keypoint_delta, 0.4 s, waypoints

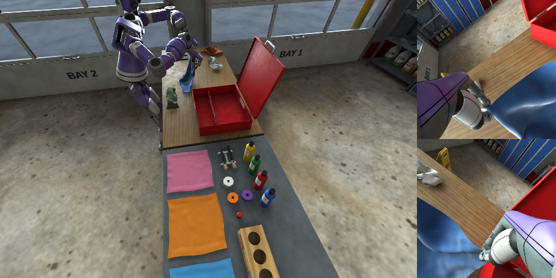R -108 659 1269, -20 98 -3, 96 20 18, 0, tips 15 40 125, 17 51 125, 6 45 63, -10 43 56. L -153 659 1510, -20 98 -4, -96 -20 -17, 0, tips 13 -43 122, 21 -51 124, 6 -45 63, -10 -43 56. Base. Camera 1734, -1 76 64, 100 2 0

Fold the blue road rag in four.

R528525505505500500505500500t502522491i504479490m500500501 L529524505503501500503501500t504487494i498514493m500500500r500501501 B500500500
